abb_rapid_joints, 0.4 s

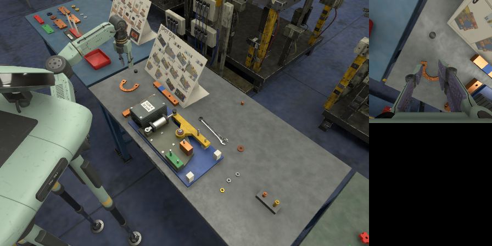R joints -42 109 85 72 -107 -101 147, 815 39 120, -1 0 -100, 1 -100 0, 36. Torso joints 613. Base. Camera -184 -598 1005, 60 17 -79, 28 -96 0
MoveAbsJ [-41.7,108.8,84.8,71.8,-107.0,-101.1,146.7], vmax, fine, tool0;
g_MoveTo 35.6;
Set_torso [613.1];
Set_base [0.0,0.0,0.0];

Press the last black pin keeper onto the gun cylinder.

MoveAbsJ [-33.7,104.5,89.6,58.9,-102.4,-97.8,144.5], vmax, fine, tool0;
Set_base [0.0,-0.1,0.0];
